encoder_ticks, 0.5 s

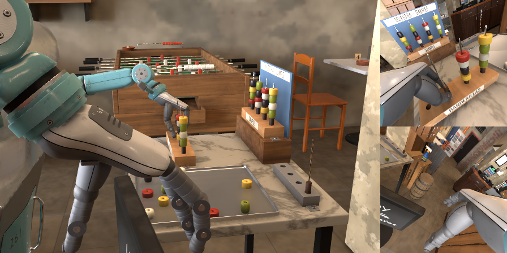R joints 161 79 -88 116 100 -104 39, 431 -369 231, 0 0 -100, 100 0 0, 96, tips 15 -12 123, 21 106 124, 4 106 125. L joints 97 94 -68 99 109 -61 9, 523 456 50, 0 -37 -93, -100 2 -1, 2, tips 16 -34 124, 16 -58 125, 7 -45 63. Torso joints 119. Base. Camera 457 -692 447, 9 95 -31, 100 -9 -1
3879,2945,1047,3372,3189,868,2489,96,15,-12,123,21,106,124,4,106,125,3156,3115,1275,3176,3288,1354,2150,2,16,-34,124,16,-58,125,7,-45,63,119,0,0,2048

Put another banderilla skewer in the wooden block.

3879,2945,1047,3372,3189,868,2489,96,15,-12,123,21,106,124,4,106,125,3166,3107,1291,3168,3287,1329,2154,9,16,-29,124,15,-63,125,7,-45,64,119,0,0,2048
